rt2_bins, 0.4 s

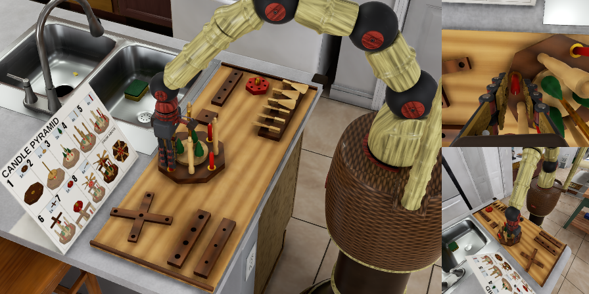R 670 108 84, 0 0 -100, 1 -100 0, 25. Base. Camera 94 1247 1385, 24 -67 -70, -94 -34 0

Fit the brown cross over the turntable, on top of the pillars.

0 129 128 138 128 128 128 207 128 128 128
